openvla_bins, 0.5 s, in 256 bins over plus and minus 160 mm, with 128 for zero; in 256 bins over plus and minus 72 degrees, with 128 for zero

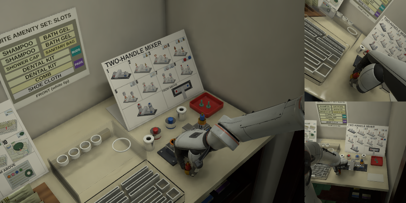R 127 238 1171, 5 78 63, -65 -45 61, 8, tips 21 47 176, 22 89 178, 10 64 89, -15 60 80, -31 59 73. Base. Camera 964, -6 -77 -64

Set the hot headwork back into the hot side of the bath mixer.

125 88 97 128 127 128 0 128 128 128 128 128 128 128 128 128 128 128 128 128 128 128 128 128 128
